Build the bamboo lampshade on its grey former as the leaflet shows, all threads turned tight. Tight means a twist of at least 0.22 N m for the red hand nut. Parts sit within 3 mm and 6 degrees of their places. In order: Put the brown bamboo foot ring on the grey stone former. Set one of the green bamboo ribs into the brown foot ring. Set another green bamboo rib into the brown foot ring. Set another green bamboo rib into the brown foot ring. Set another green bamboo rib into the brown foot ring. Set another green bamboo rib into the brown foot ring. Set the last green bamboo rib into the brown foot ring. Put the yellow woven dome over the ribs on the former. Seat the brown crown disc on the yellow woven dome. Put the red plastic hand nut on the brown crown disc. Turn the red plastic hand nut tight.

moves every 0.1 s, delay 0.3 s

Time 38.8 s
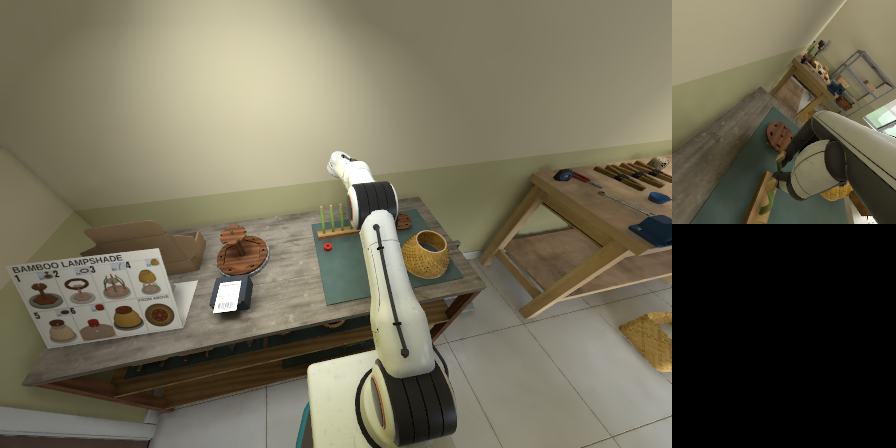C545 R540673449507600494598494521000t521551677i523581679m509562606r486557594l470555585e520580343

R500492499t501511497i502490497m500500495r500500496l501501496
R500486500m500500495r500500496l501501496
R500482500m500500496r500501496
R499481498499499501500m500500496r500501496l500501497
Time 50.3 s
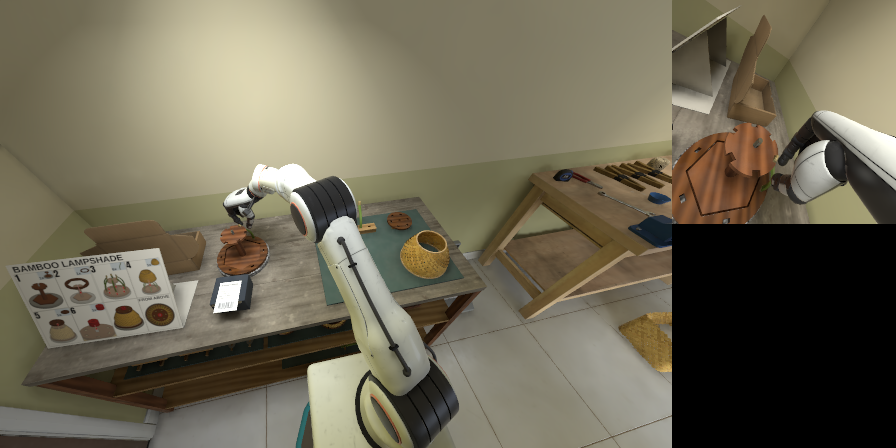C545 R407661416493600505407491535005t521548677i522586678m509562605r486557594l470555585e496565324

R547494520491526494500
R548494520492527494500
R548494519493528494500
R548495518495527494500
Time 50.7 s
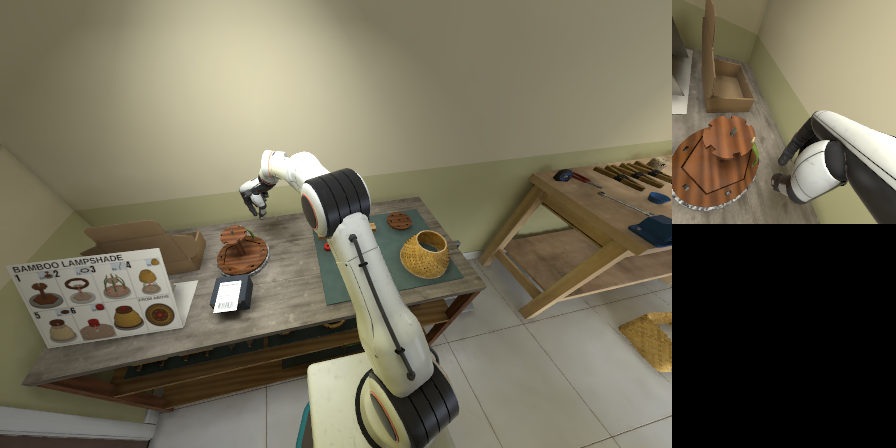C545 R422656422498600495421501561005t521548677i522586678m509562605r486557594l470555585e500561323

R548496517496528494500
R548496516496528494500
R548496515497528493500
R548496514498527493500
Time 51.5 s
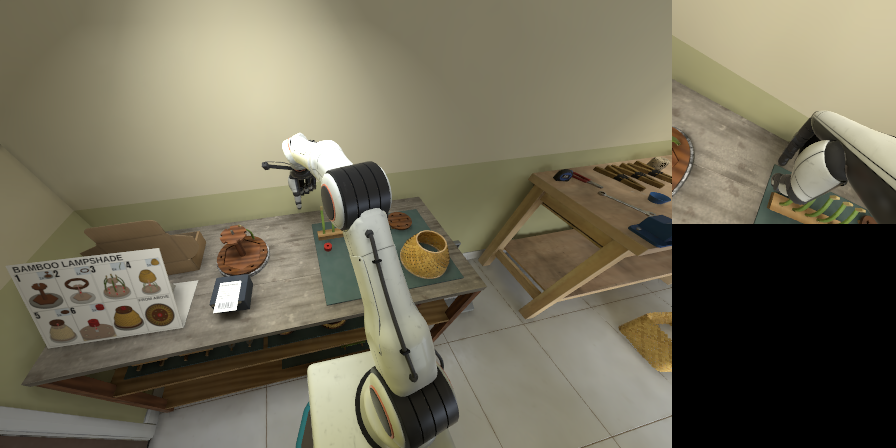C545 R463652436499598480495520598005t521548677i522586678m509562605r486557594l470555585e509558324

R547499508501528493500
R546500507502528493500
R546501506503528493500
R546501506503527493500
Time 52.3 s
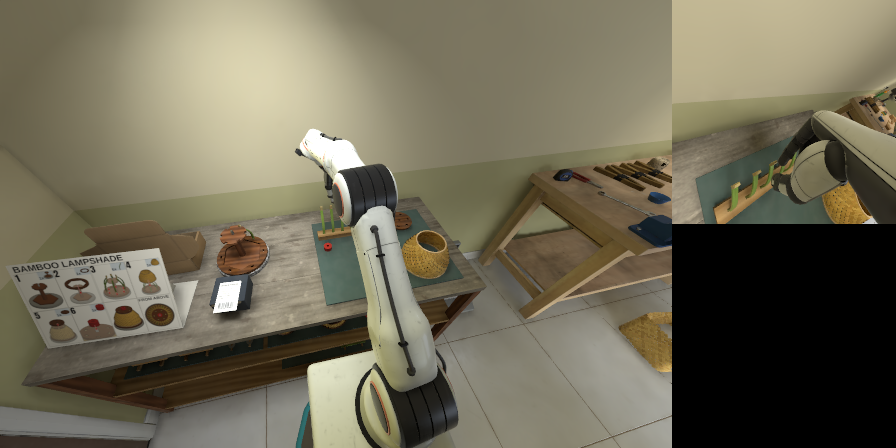C545 R506652445497599488577510564005t521548677i522586678m509562605r486557594l470555585e514563330

R540509501506523495500
R532512501505519495500
R520517500503512496500
R507518499
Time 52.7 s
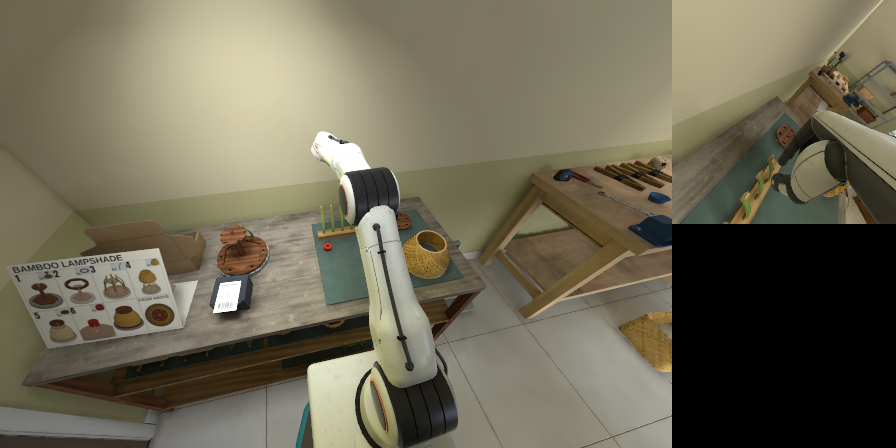C545 R524654447501600499595500530005t521548677i522586678m509562605r486557594l470555585e517567335

R501512499500500499500
R500504499
hold
hold
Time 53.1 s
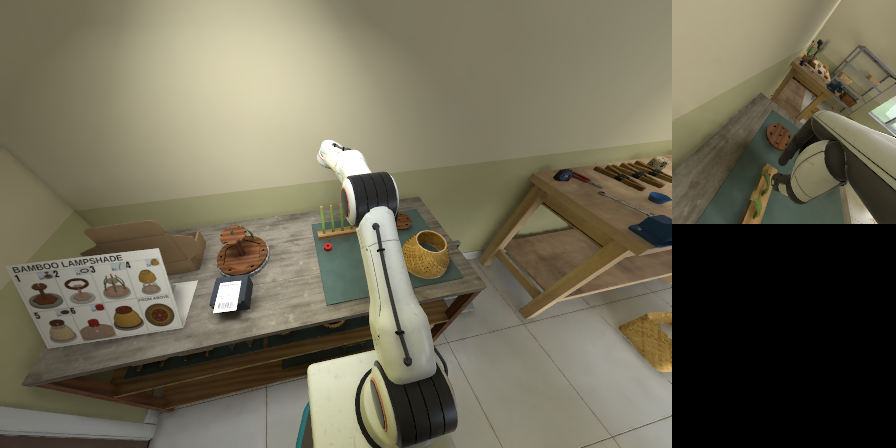C545 R529660447504600501598496520005t521548677i522586678m509562605r486557594l470555585e517571337

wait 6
R500499499
hold
hold
hold
R500513497501500500500
R500526497
R501529497501500500500
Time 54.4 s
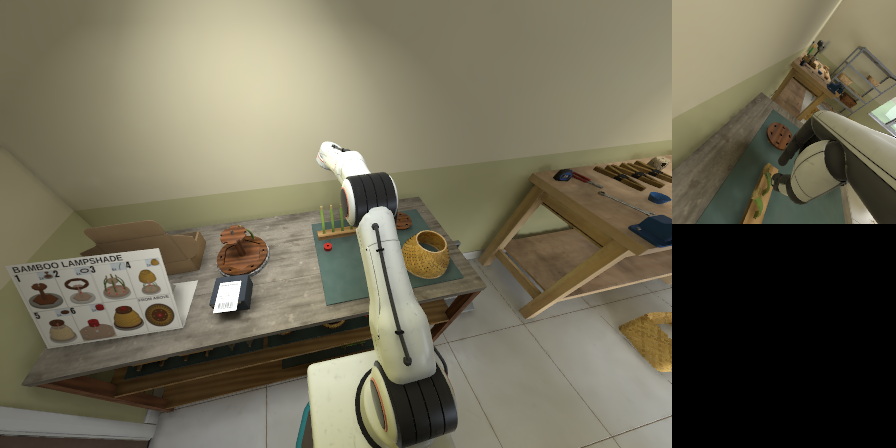C545 R529661447504600501598496520005t521548677i522586678m509562605r486557594l470555585e517571337

R501521499
R501512498
hold
hold
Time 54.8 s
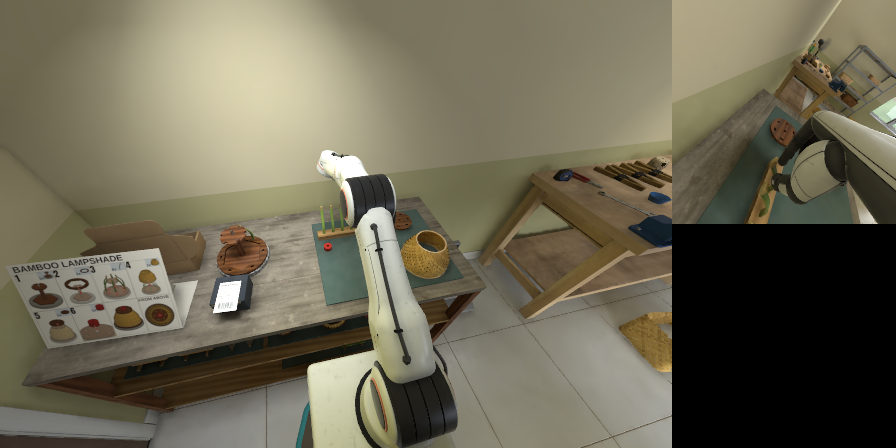C545 R529670447504600502598495520005t521548677i522586678m509562605r486557594l470555585e516573338

hold
hold
Rt501505500i501496500
hold
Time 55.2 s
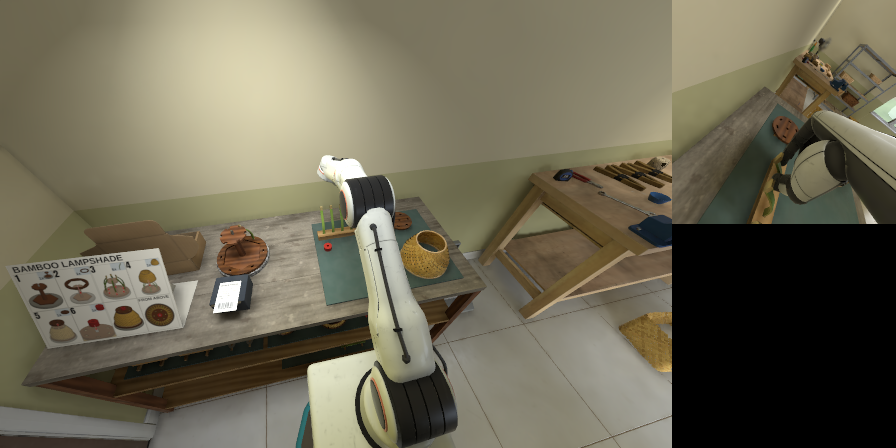C545 R529673447504600502598495520005t521548677i522586678m509562605r486557594l470555585e516574339

Rt500505500i500495500
Rt500501500i499500500
Rt500504499i500496499m500500499l500500499
Rt501507497i501493497m500500496r500501496l500501497
Rt501510497i502490497m500500495r500500496l501500496
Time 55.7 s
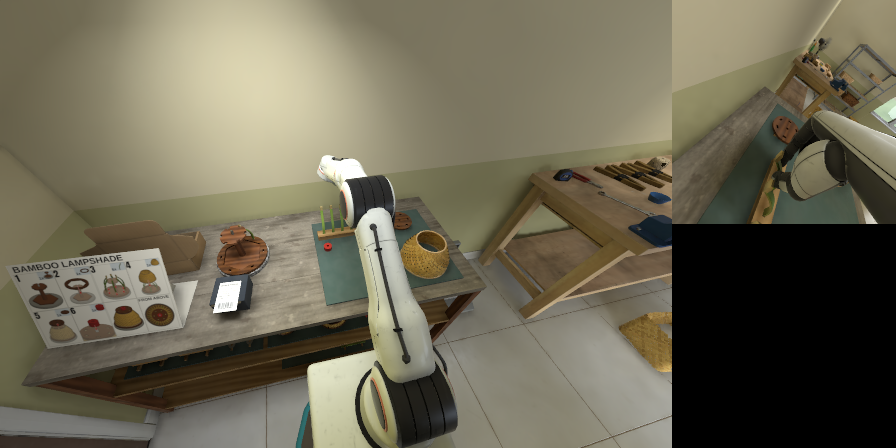C545 R529673447504600502598495520000t521551677i522583678m509562605r486557594l470555585e516574339

Rm500500495r500500496l501501496
R500496499m500500496r500500496l501501496
R500489500m500500496r500500496
R500484500m500500496r500501496l500501497
R501481500m500500496r500501496l500501497
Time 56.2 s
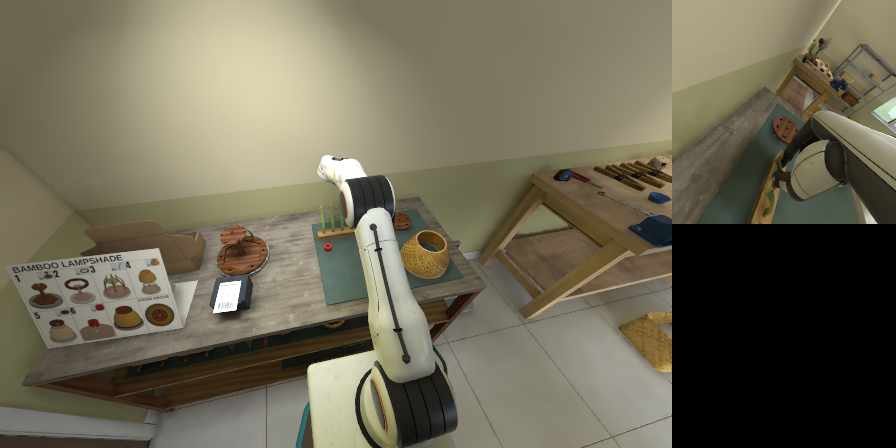C545 R529673447504600502598495520000t521553676i523581678m509562600r486557590l470556581e516574339

R496483496498497500500m500500496r500501496l500501497
R488484490495490500500m500500496r500501496l500501497
R476487482493483500500m500500496l500501497
R466490476492478500500m500501496r499502498
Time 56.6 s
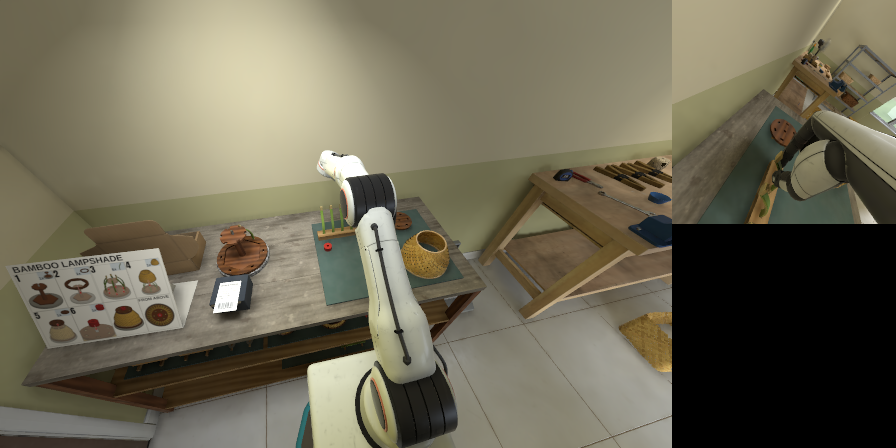C545 R529667447504600503598495520000t521553676i523581678m509562595r486557585l470558576e517572338

R458493473492476501500
R451494473493476502500
R448495475495477503500r500502499
R446495477497478504500
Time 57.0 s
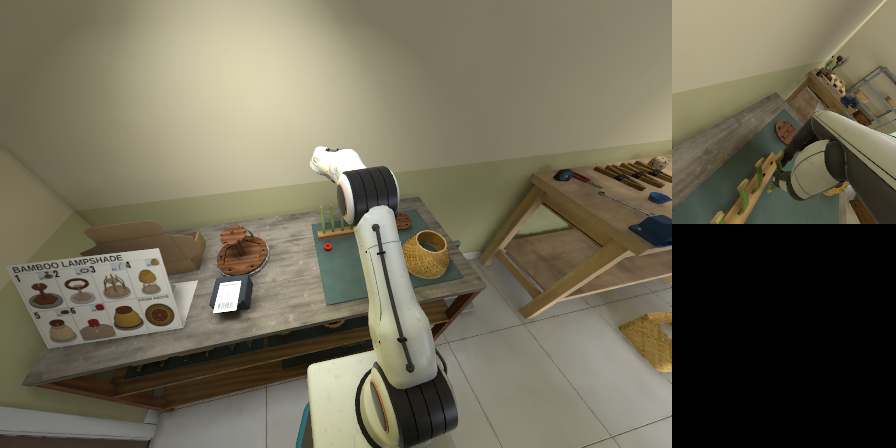C545 R519662440505600494590498543000t521553676i523581678m509563590r486559581l469559573e514564331

R446495479499479505500
R445495482500480506500
R444495484501482507500
R444495485502482508500
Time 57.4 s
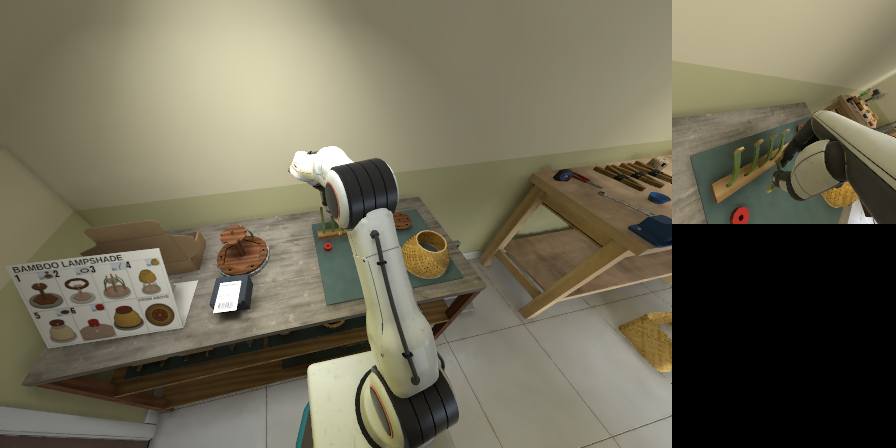C545 R496660428506599488569505572000t521553676i523581678m509564589r486561580l469559572e510555321

R444495485503482508500
R443494486503482508500
R444495485503482508500
R445495484504481508500
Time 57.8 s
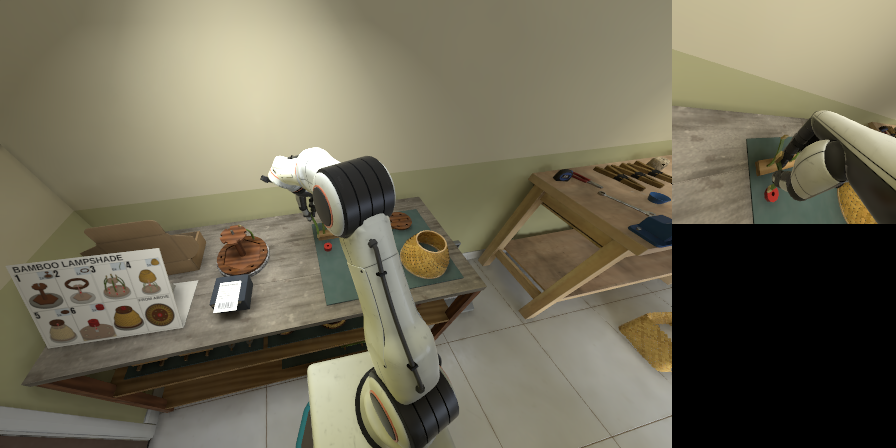C545 R468658421501600491541508591000t521553676i523581678m509564589r486561580l469559572e506550312

R446496483505481508500
R446498481505480508500
R449501481505480508500
R455504481506481507500
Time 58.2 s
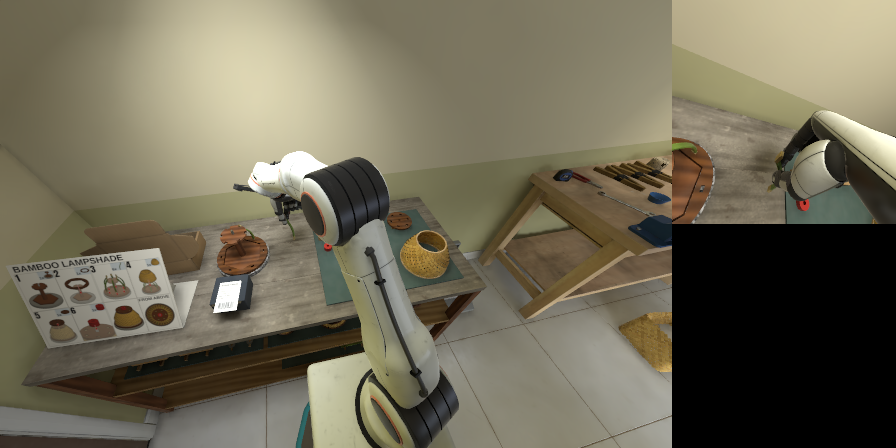C545 R446657415495600495516506599000t521553676i523581678m509564589r486561580l469559572e503548308

R468509485504486505500
R482514491502493503500
R493513497
R499506499500500502500
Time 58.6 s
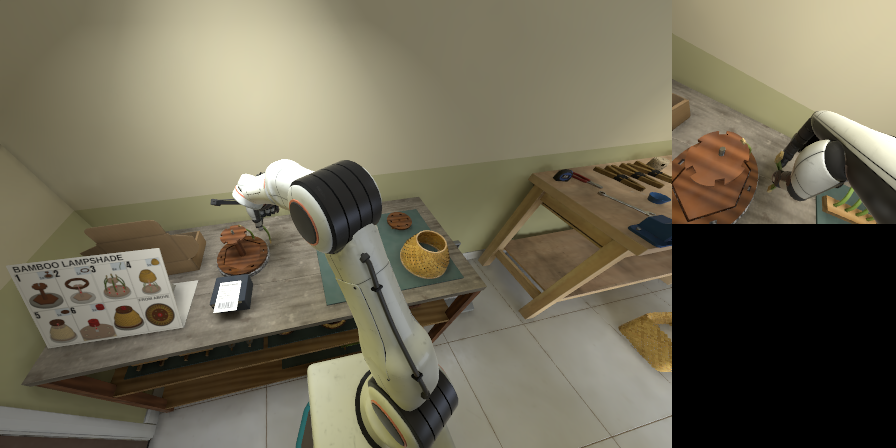C545 R423658407487599500486498599000t521553676i523581678m509564589r486561580l469559572e500548305

hold
hold
hold
hold
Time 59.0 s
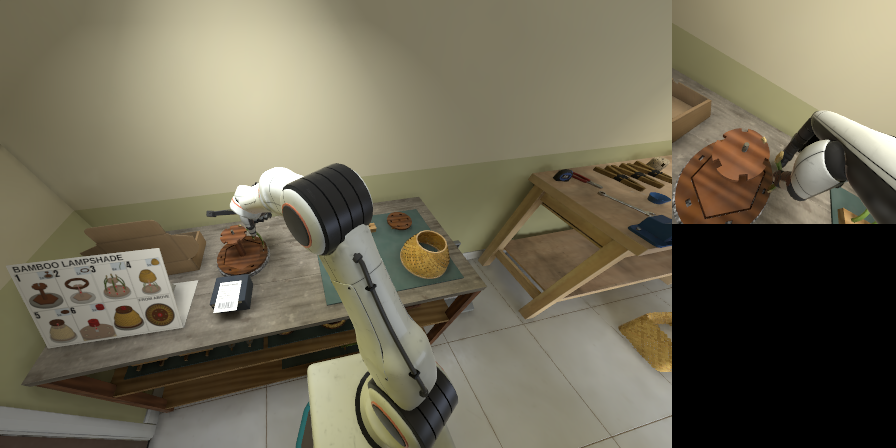C545 R417662405485599501479496598000t521553676i523581678m509564589r486561580l469559572e498550306

R502499500
hold
hold
hold
Rt502509497l501500502
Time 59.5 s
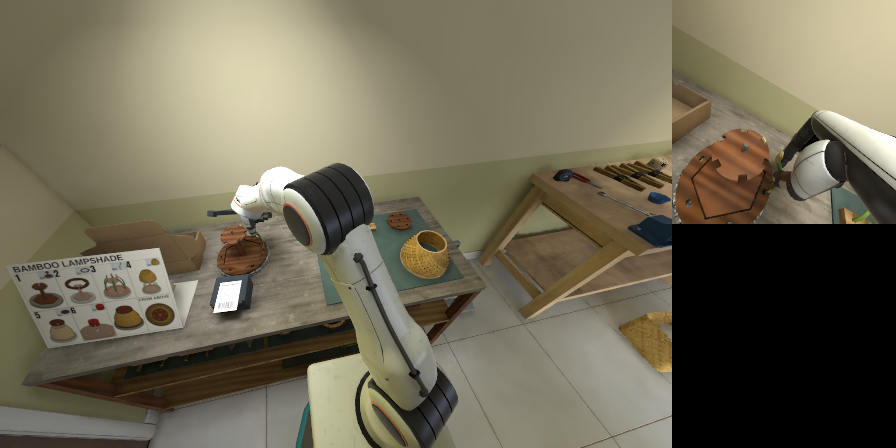C545 R417662405485599501479496598000t521553676i523581678m509564589r486561580l469559572e498550306

hold
hold
Rl501499501
hold
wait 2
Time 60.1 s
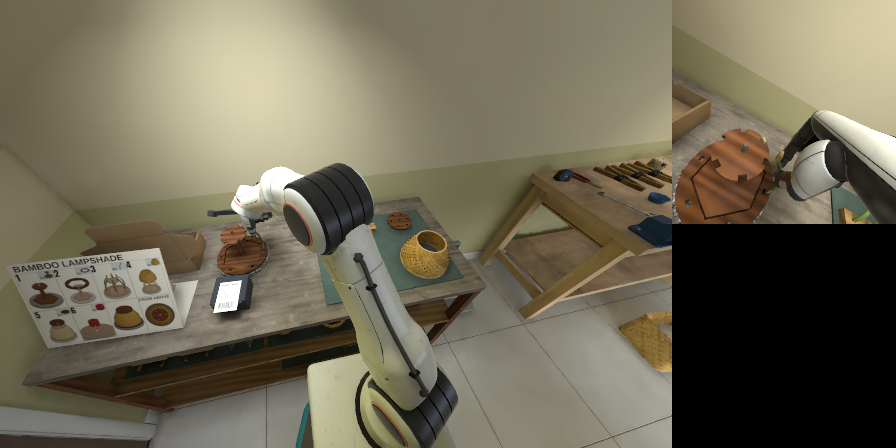C545 R417662405485599501479496598000t522553676i523581678m509564589r486561580l470558574e498550306

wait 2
R499501499501500500500
R498504497501499499500
R497506496502499499500
R498505497
R499504498501500499500
R501503499
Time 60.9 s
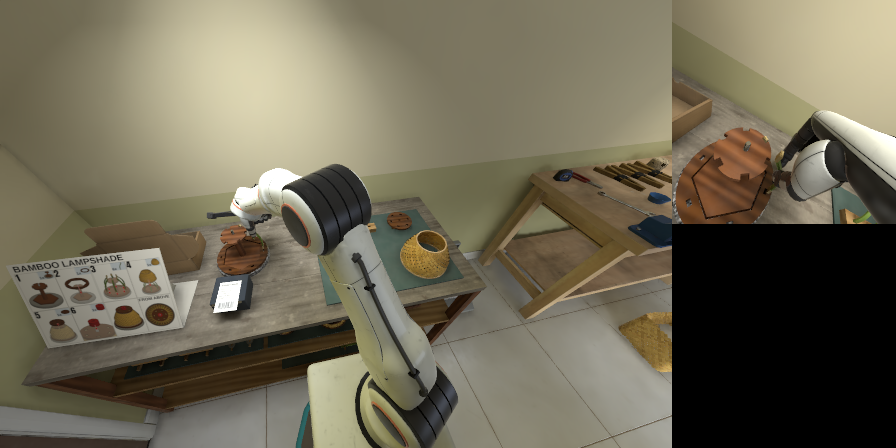C545 R417664404486599502478495598000t522553676i523581678m509564589r486561580l470558574e497550306

R502503500
R502502501
R502502501
R502502500
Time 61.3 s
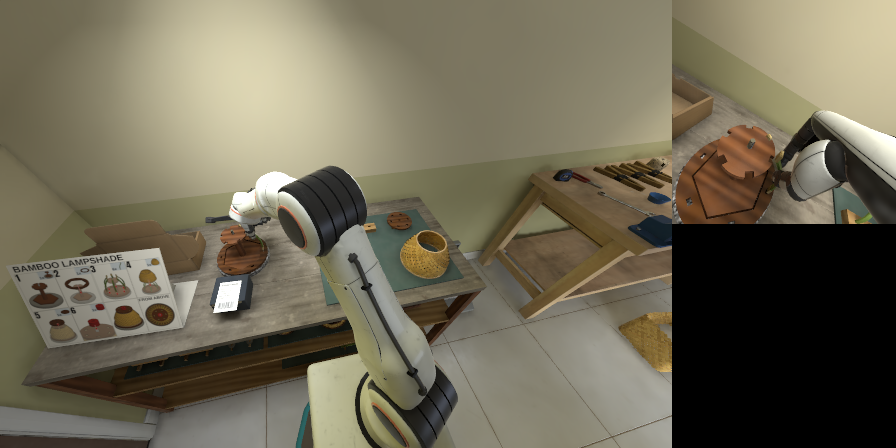C545 R416666404487599503478494597000t522553676i523581678m509564589r486561580l470558574e496551306

R502503500
R501504499
hold
hold
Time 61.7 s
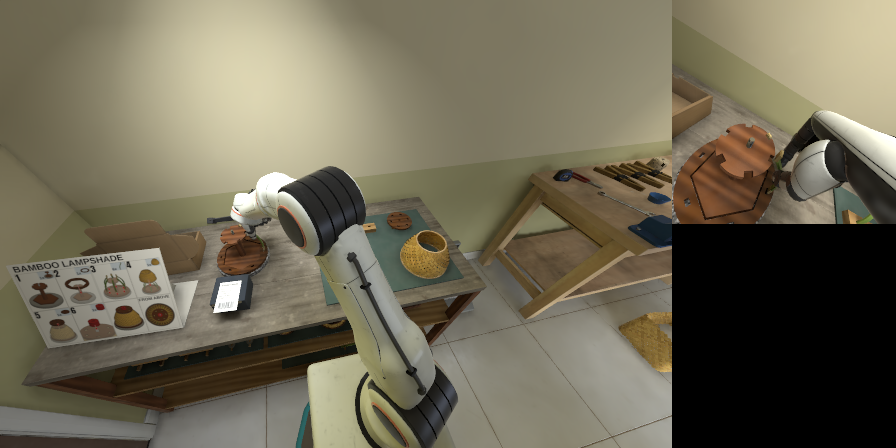C545 R416667405487599503478494597000t522553676i523581678m509564589r486561580l470558574e496551307

hold
R502500499
hold
R502501499
R501502499
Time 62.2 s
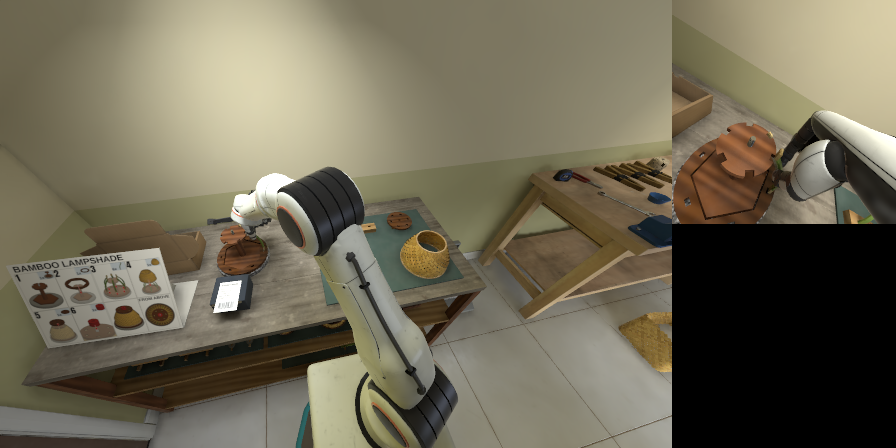C545 R416668405487599503478494597000t522553676i523581678m509564589r486561580l470558574e495552307

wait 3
R502497499
R502492499
R502490499
R502490499
R504490500
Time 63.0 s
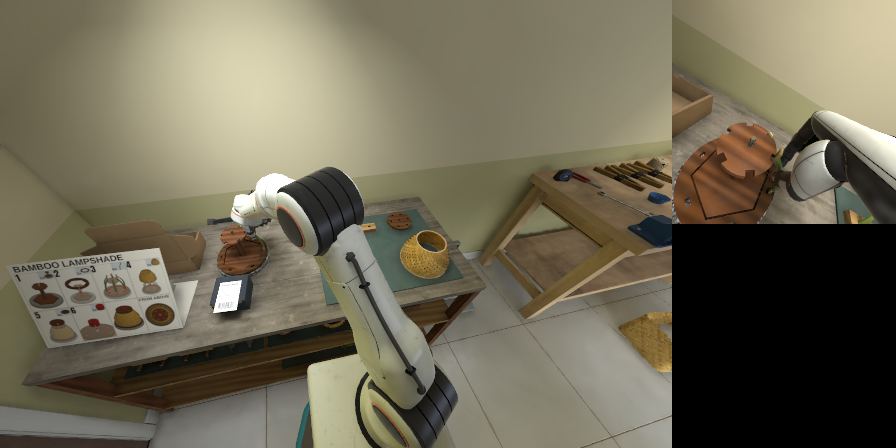C545 R416668404487599503478494597000t522553676i523581678m509564589r486561580l470558574e496551307

R506490501
R505493500
R503497499
hold
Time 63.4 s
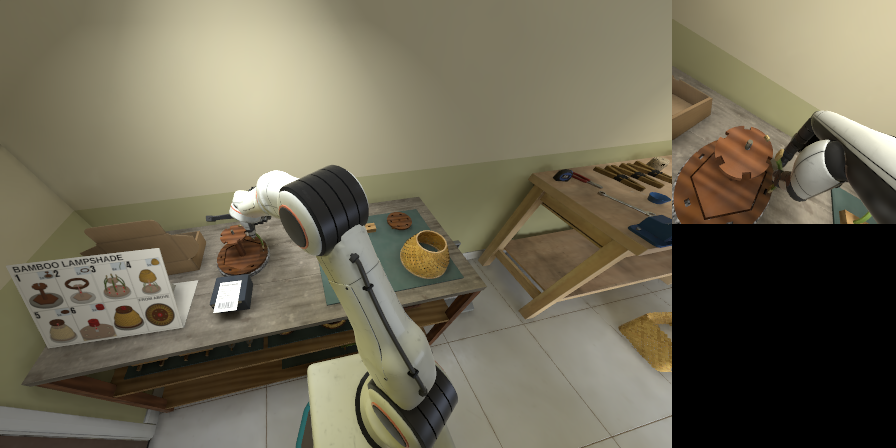C545 R417664405487599503478494597000t522553676i523581678m509564589r486561580l470558574e497550306

hold
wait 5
R499502499499500501500
R497505498
R497506498499499501500
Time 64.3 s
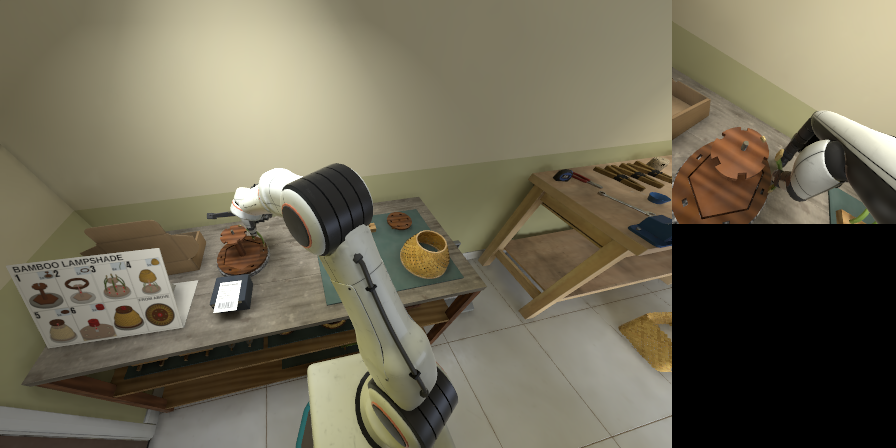C545 R418663405487599503478494597000t522553676i523581678m509564589r486561580l470558574e498549305

R497505498499499501500
R500504499499500501500
R501503500
R502502501
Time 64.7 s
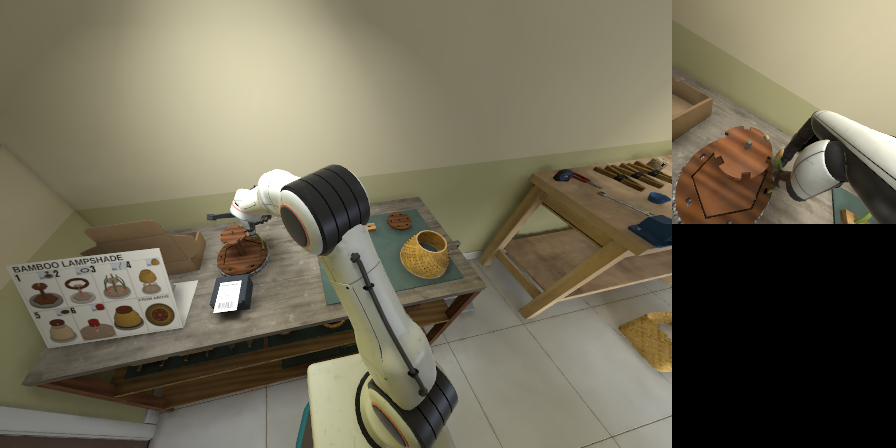C545 R416665404486599501478495597000t522553676i523581678m509564589r486561580l470558574e497550306

R502502501
R502503500
R501503500
R501502500
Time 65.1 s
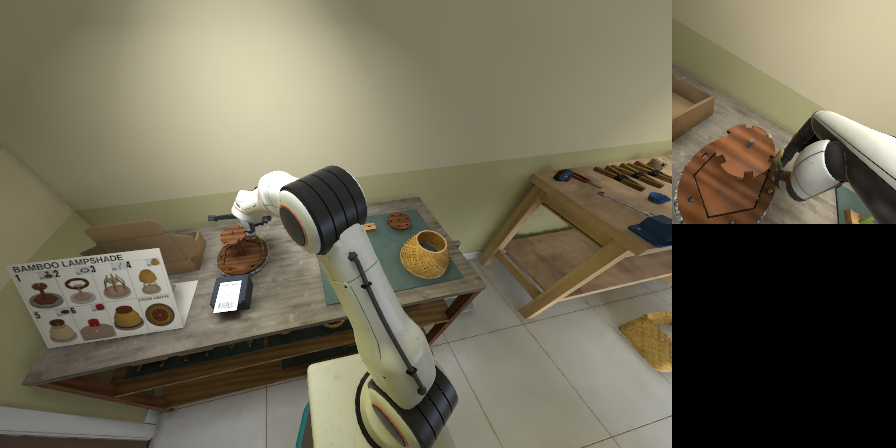C545 R416667405485599500478496597000t522553676i523581678m509564589r486561580l470558574e496551307

R501501500
hold
hold
R501499499
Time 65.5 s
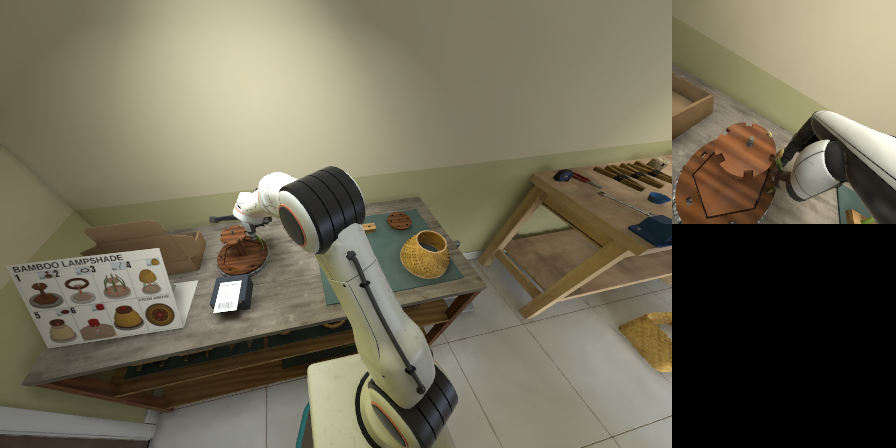C545 R416669405485599500478496597000t522553676i523581678m509564589r486561580l470558574e496552308

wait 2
R501500497501500500500
R501502496502500499500
R499503497502500498500
R498503498501500498500
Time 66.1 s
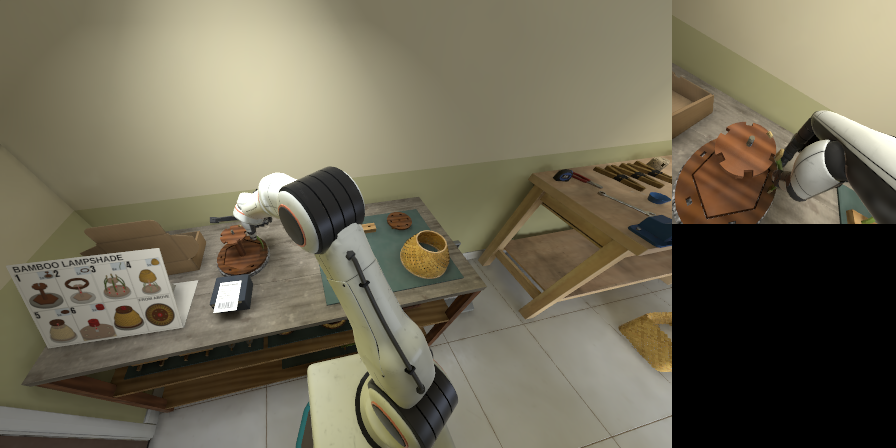C545 R416669405485599500478496597000t522553676i523581678m509564589r486561580l470558574e495552308

R499502497502500498500
R499501496503500499500
R499500498501500499500
R498500500499500499500
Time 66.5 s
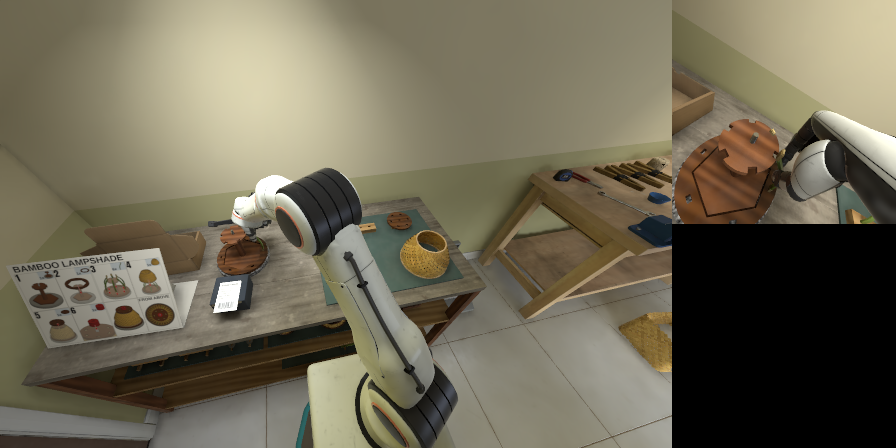C545 R416671404487599503478495597000t522553676i523581678m509564589r486561580l470558574e494553308

R498500499499500499500
R498499498500499499500
hold
R500499499501500500500
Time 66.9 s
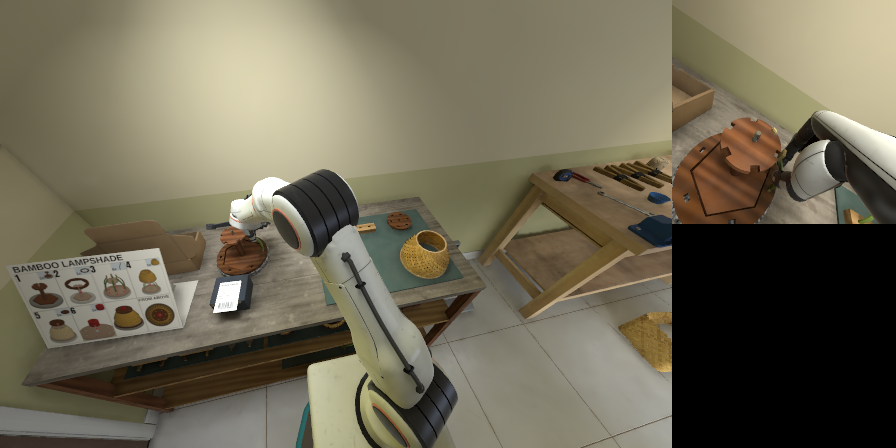C545 R415671404490599504478494597000t521553676i523581678m509564589r486561580l470558574e493553308

hold
hold
Rt502506498i501493498l500499501
Rt500502499i500498499l500500501
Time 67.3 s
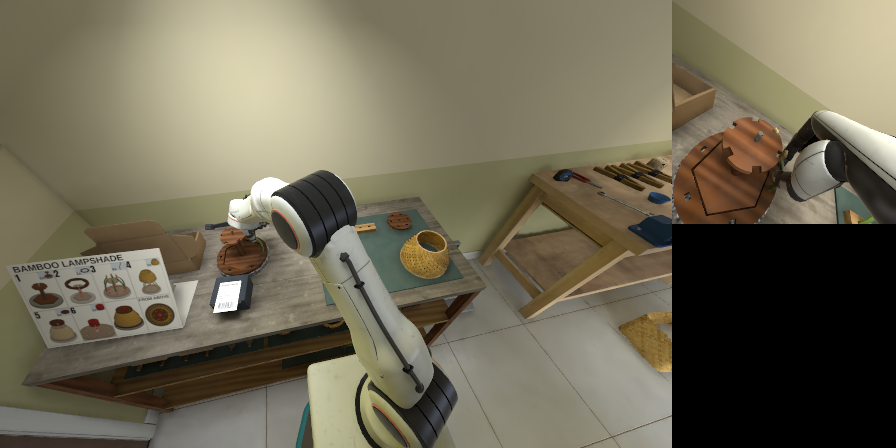C545 R415671404491599504477494597000t521553676i523581678m509564589r486561580l470558574e493554308

Rt500499500i500501500l500501500
Rt500499500i500502500l501501500
Rt501498500i500502500l501500500
Rt501498500i500502500
R501498499
Rt500498500i499502500m500499506r500497504l500499502
R501499499r500496505
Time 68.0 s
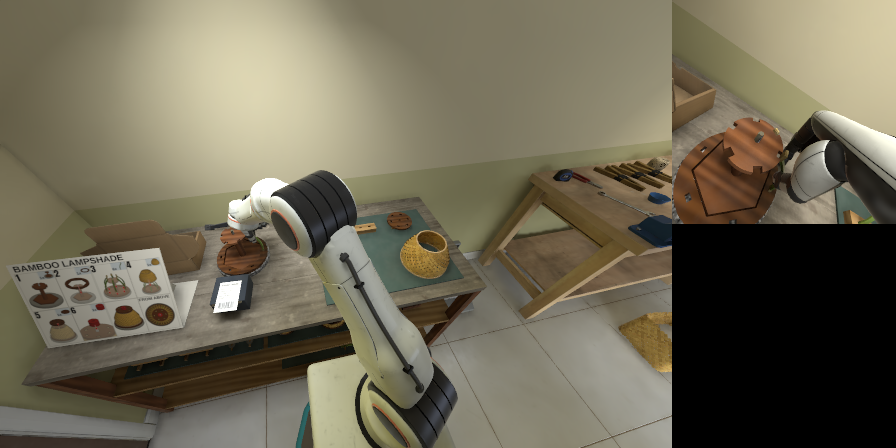C545 R415671404491599505477493597003t521550676i523584678m509564589r486561580l469558574e493553308

Rt500498501m500499511r500497509l501498508
R502499499500500501500r500499507
R505498500499500504500m500501506r500500506l500500504
R508498501499500506500t501500500m500500503l500500503
R507498500500500505500m499500503r500500503
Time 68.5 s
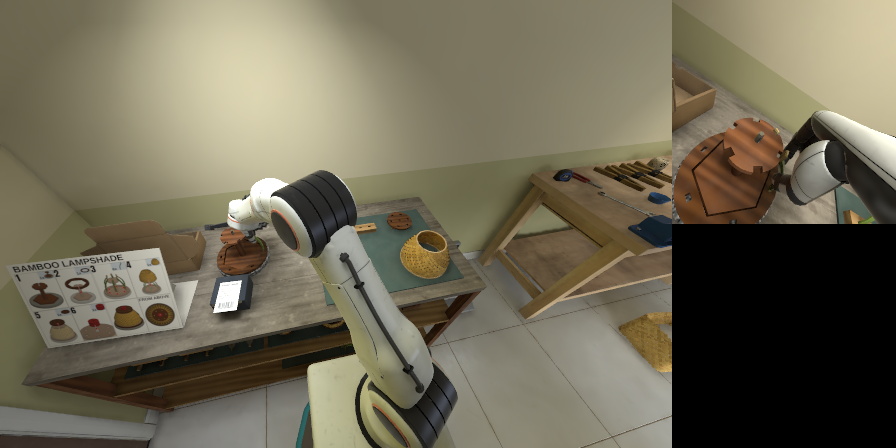C545 R415671404491599505477493597005t521548676i522586678m509562596r486557586l469557578e493553308

R504498498r500500503
R501499496502500500500m500500503l501499501
R500500496502500499500
R499499497502500498500m500500501
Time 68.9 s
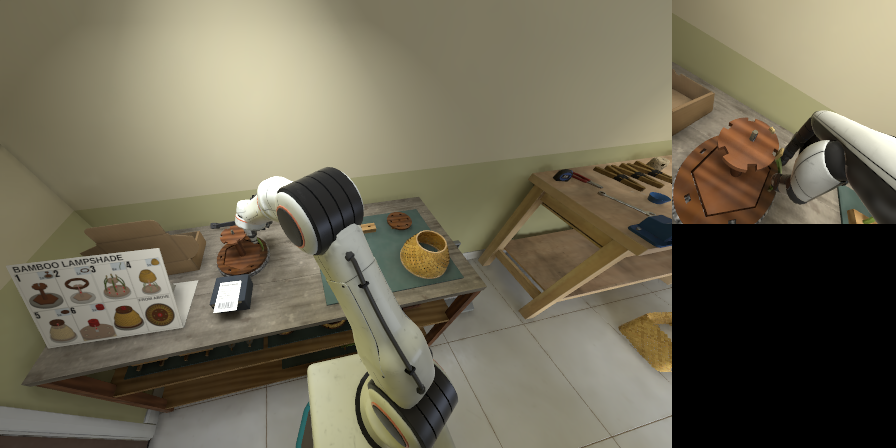C545 R416671404484599504478493597005t521547677i522586678m509562603r486557592l469556584e495552308

R499499498503500498500
R499499496503500499500
R500499496502500499500
R500499497502500498500
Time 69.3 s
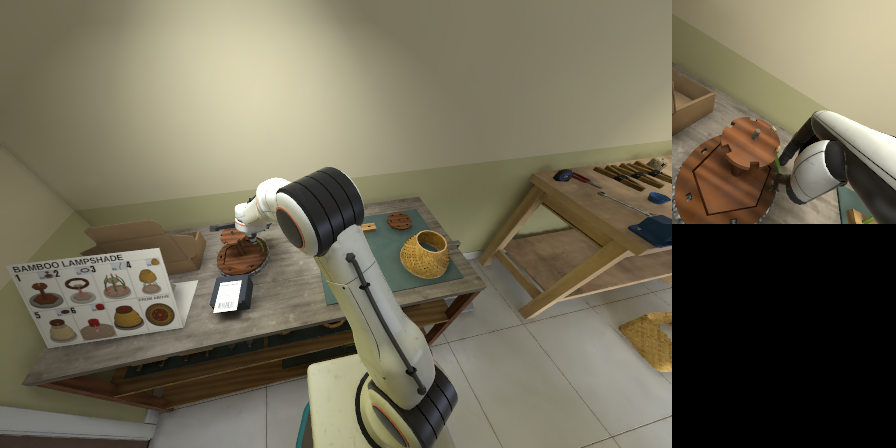C545 R416671403486599506478490597005t521547677i522586678m509562606r486557594l470555585e495552307

R499500498
R499500499500500498500
R499500500499500498500
R499499501498500499500
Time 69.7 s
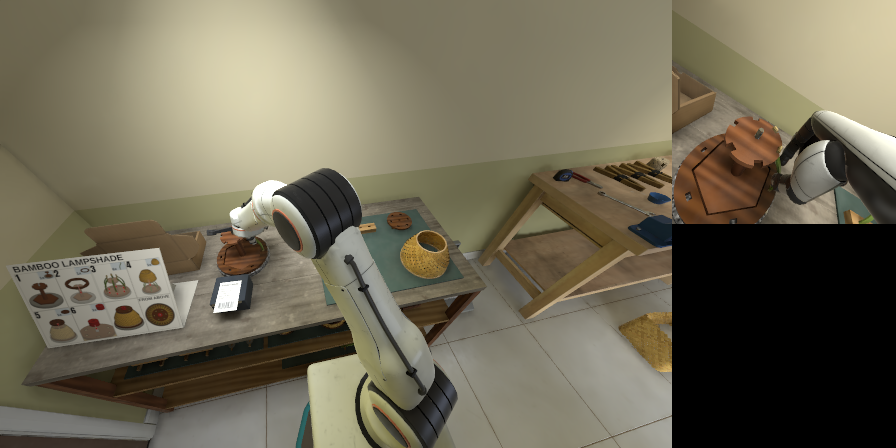C545 R415671402488599510477487597005t521547677i522586678m509562605r486557594l470555585e494552306

R500498501
R501498501499500500500
hold
hold
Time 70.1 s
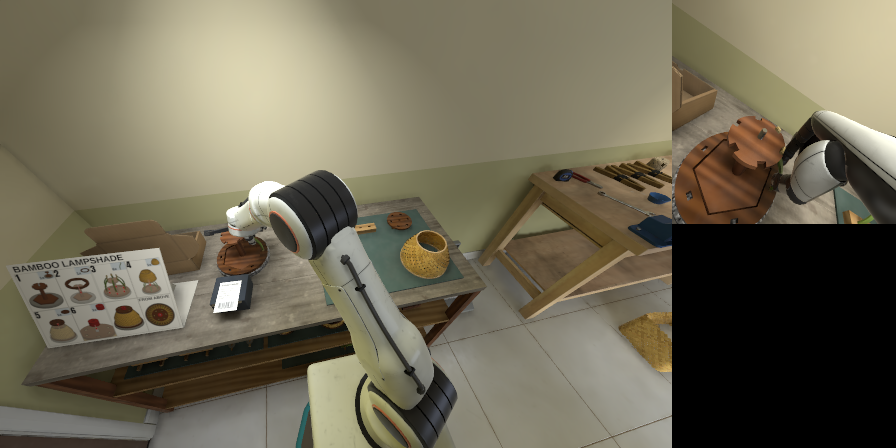C545 R414672402490599509477489597005t521547677i522586678m509562605r486557594l470555585e493553306

hold
R503484498
R505470498
R509465501500498497500
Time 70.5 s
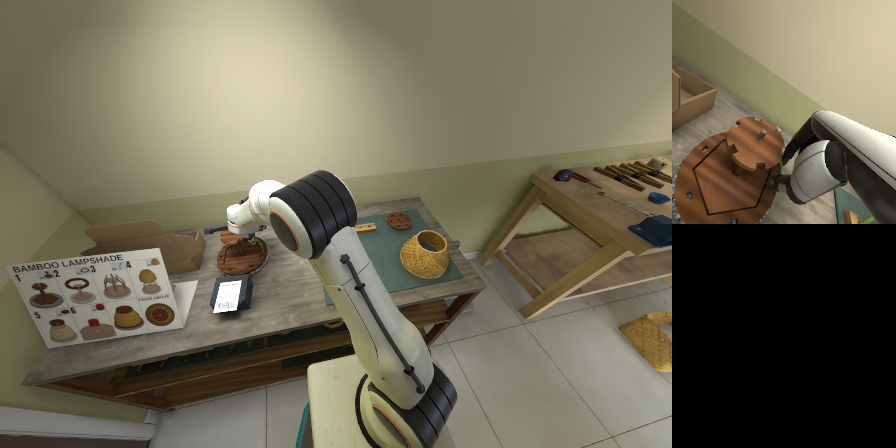C545 R414672403491599508477490597005t521547677i522586678m509562605r486557594l470555585e493553307

R514471504498494494500
R518479510497490492500
R522488513497488491500
R524493516497486492500
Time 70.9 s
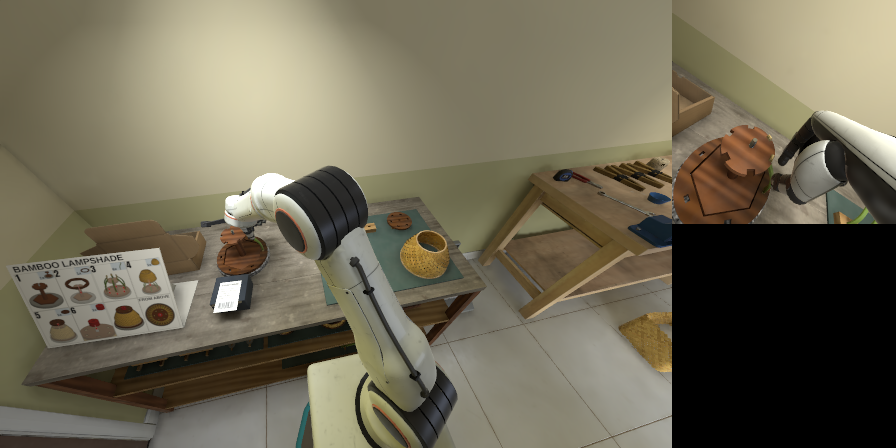C545 R416662403492599508476490597005t521547677i522586678m509562605r486557594l470555585e496549304

R524494515497485492500
R524495515497485493500
R524495515498484494500
R527496516498483495500
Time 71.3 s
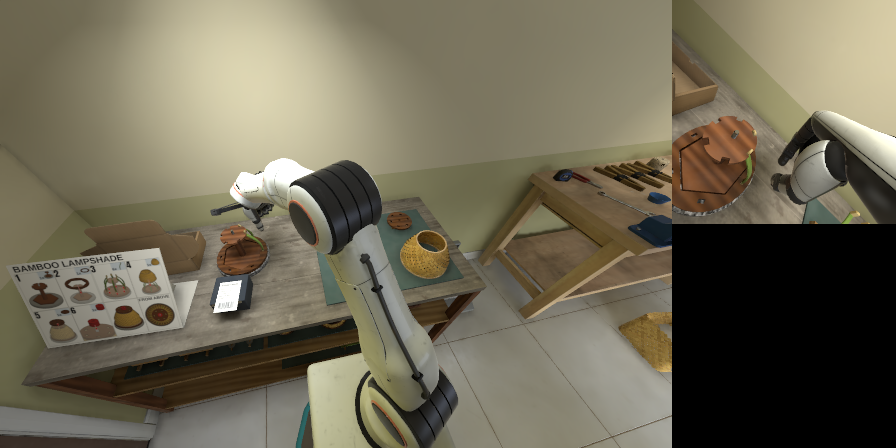C545 R426656408504600504459498591005t521547677i522586678m509562605r486557594l470555585e501548305

R527495516497483496500
R529495516498482498500
R530496516498481499500
R533498515498480499500
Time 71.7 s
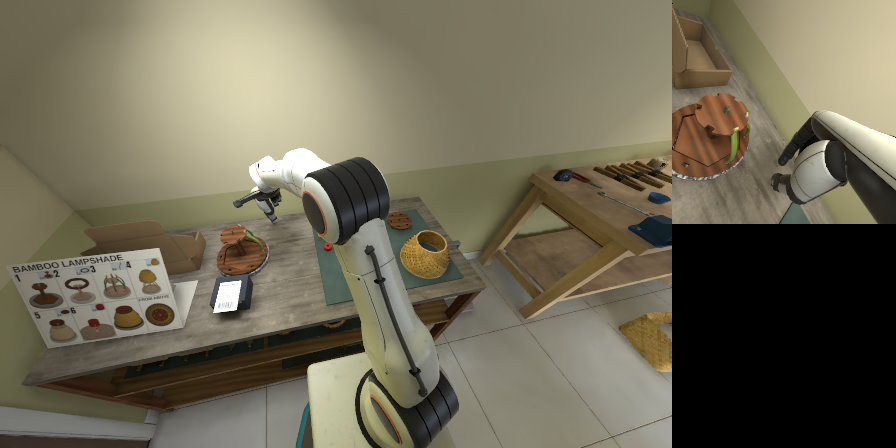C545 R437654415514599502438507578005t521547677i522586678m509562605r486557594l470555585e504549310

R534498515498479500500
R537498514498477501500
R539498514499476502500
R542499513500475504500
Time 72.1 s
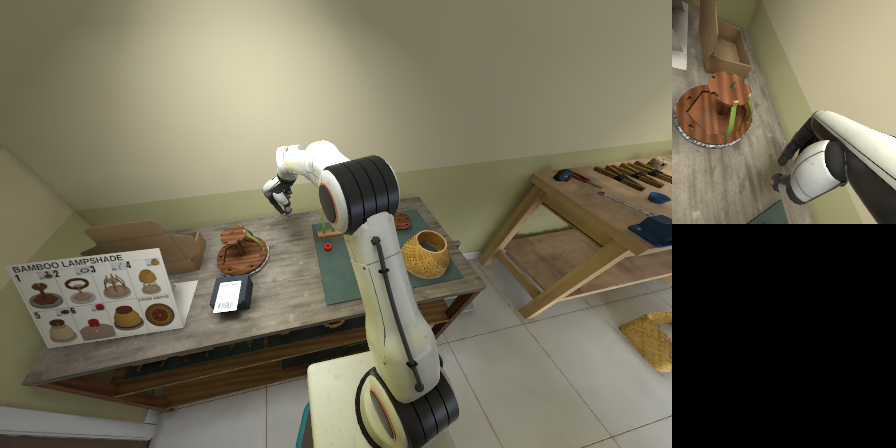C545 R449653422516599504419511557005t521547677i522586678m509562605r486557594l470555585e510552316

R544500512501475505500
R545501512502474506500
R545503512503474507500
R540507511504479507500
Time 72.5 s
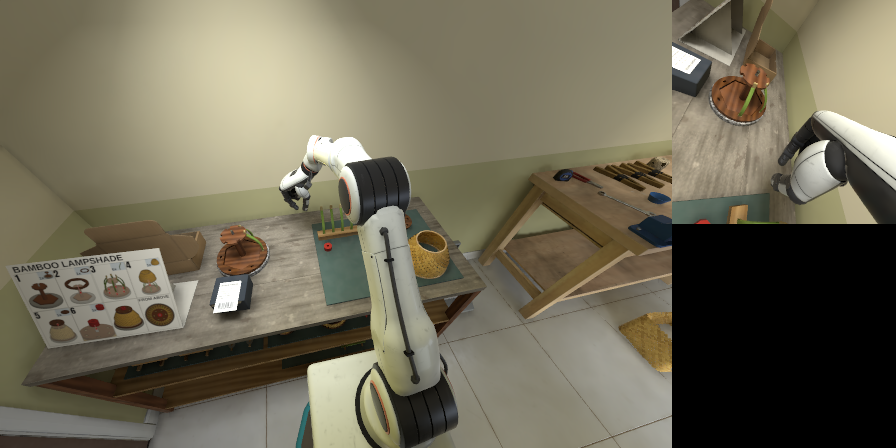C545 R465652429511599509403509524005t521547677i522586678m509562605r486557594l470555585e517556325

R532512509504483506500
R517517505502491503500
R505519503
R500513500499500499500
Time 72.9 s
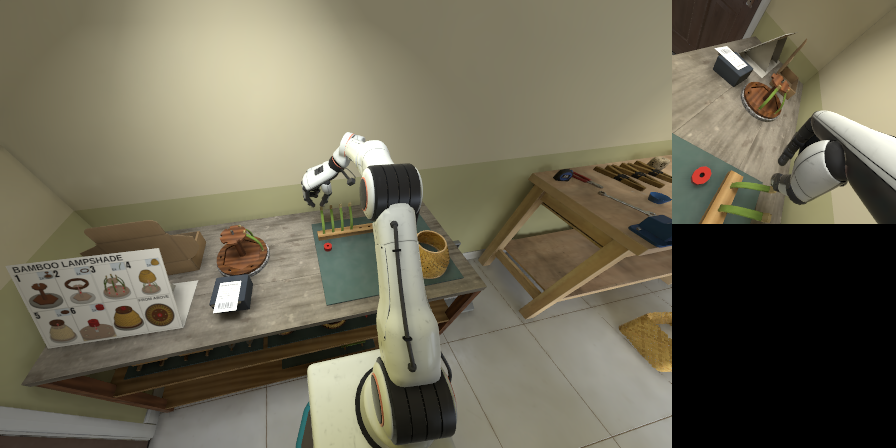C545 R482653435496598517401499487005t521547677i522586678m509562605r486557594l470555585e526564334

R500504499
hold
hold
hold
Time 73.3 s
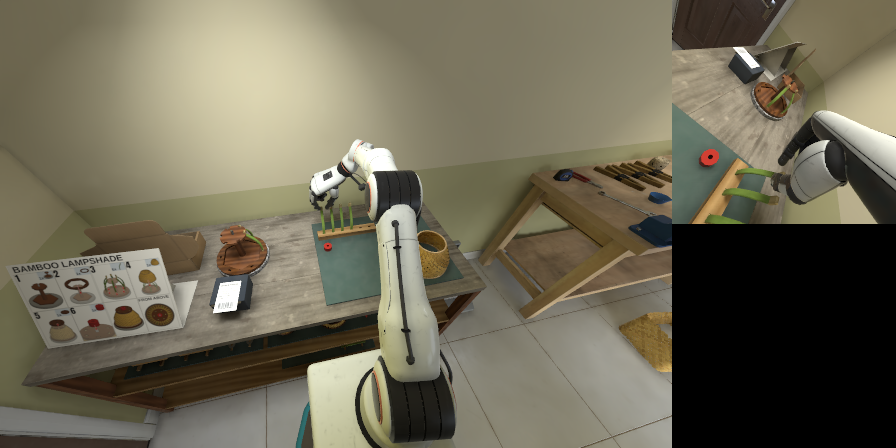C545 R486660437492598518402496479005t521547677i522586678m509562605r486557594l470555585e529570338

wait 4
R500499498
hold
hold
hold
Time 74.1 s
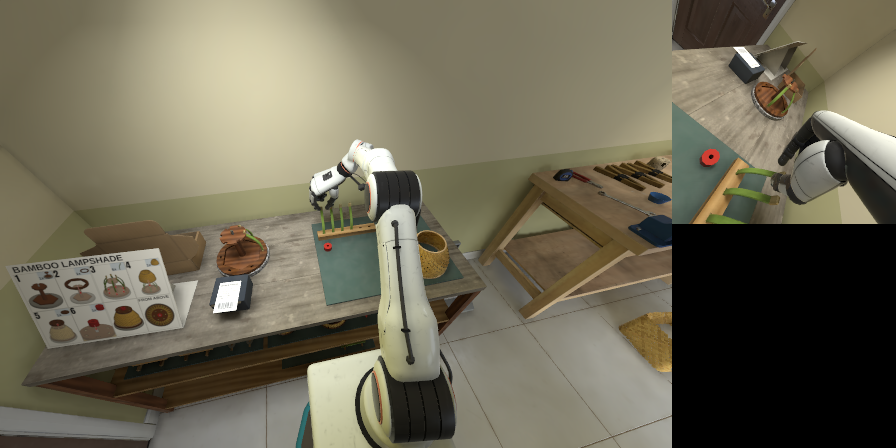C545 R486660437492598518402496479005t521547677i522586678m509562605r486557594l470555585e529570338

R496513499
R493527500
R494530501
R497522502501500500500
R500510501
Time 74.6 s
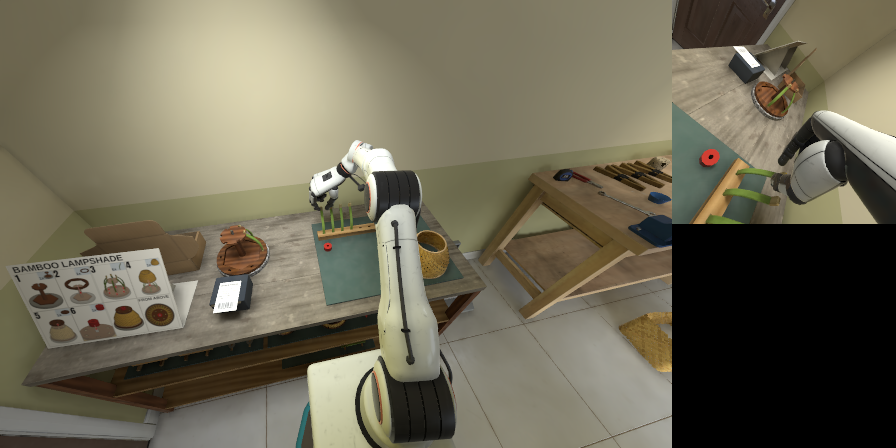C545 R485662437492598518402496479005t521547677i522586678m509562605r486557594l470555585e528571339

hold
R501499499
hold
Rt500503500i500497500
